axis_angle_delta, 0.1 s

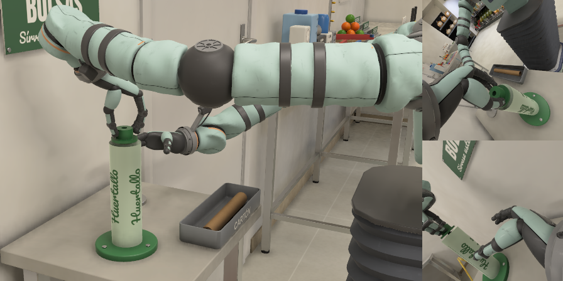R 615 63 158, -18 98 1, 98 18 -1, 76, tips 12 -5 105, 18 83 105, 4 84 105. L 585 195 237, 0 -1 -100, 52 85 0, 28, tips 14 -19 105, 17 -60 105, 3 -60 105. Base. Camera 75 1046 519, 36 -89 -29, -92 -38 2

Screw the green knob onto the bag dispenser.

right position: 0.0 0.0 0.0; gripper: 7.6; thumb: 0.0 -0.1 0.0; index: 0.0 0.0 0.0; middle: 0.0 0.0 0.0
left position: 0.0 0.0 -0.1; rotation: 0.02 0.01 1.00 22.0; gripper: 3.2; thumb: -0.1 0.1 -0.1; index: 0.0 -0.3 0.0; middle: 0.0 -0.3 0.0
base: 0.0 0.0 0.0
